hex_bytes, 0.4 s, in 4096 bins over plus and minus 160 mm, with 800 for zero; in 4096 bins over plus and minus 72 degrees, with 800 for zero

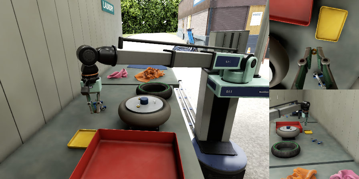R -178 306 579, 1 100 0, -100 1 -8, 12. Base. Camera 429, -1 36 93, 100 3 0

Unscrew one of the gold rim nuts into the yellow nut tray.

8629809D78057FC8D4FF3800800800
